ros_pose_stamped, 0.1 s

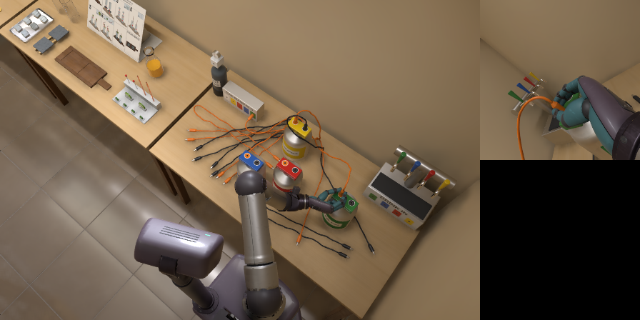R 586 18 1033, 96 -26 -6, -26 -96 8, 10, tips 16 34 124, 23 60 125, 7 59 125, -10 43 56, -22 41 51. Base. Camera -78 -83 2588, 31 29 -91, 63 -77 -4
pose: {position: {x: 0.5857, y: 0.0182, z: 1.0328}, orientation: {x: 0.725, y: -0.067, z: 0.675, w: 0.119}}
gripper: {position: 0.0098}
thumb: {thumb_x: 0.0159, thumb_y: 0.0345, thumb_z: 0.1236}
index: {index_x: 0.0229, index_y: 0.0598, index_z: 0.1252}
middle: {middle_x: 0.0072, middle_y: 0.0587, middle_z: 0.1250}
ring: {ring_x: -0.0104, ring_y: 0.0431, ring_z: 0.0562}
little: {little_x: -0.0219, little_y: 0.0414, little_z: 0.0507}
base: {forward: 0.0000, left: 0.0000, turn_left: 0.000}

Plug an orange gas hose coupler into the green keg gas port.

pose: {position: {x: 0.5850, y: 0.0183, z: 1.0271}, orientation: {x: 0.725, y: -0.067, z: 0.675, w: 0.118}}
gripper: {position: 0.0000}
thumb: {thumb_x: 0.0189, thumb_y: 0.0619, thumb_z: 0.1112}
index: {index_x: 0.0211, index_y: 0.0459, index_z: 0.1197}
middle: {middle_x: 0.0057, middle_y: 0.0452, middle_z: 0.1184}
ring: {ring_x: -0.0108, ring_y: 0.0426, ring_z: 0.0558}
little: {little_x: -0.0214, little_y: 0.0413, little_z: 0.0507}
